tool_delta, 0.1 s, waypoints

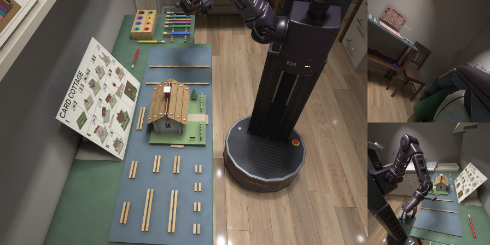R 71 692 1205, 19 89 41, 55 -44 71, 22, tips 13 21 104, 20 55 106, 5 55 105, -8 35 47, -18 35 42. Base. Camera 877, -4 80 60, 100 5 0

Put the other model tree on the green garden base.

R501501501500500500486t502517495i499488496m500493497r500499501l501499501 B506501507
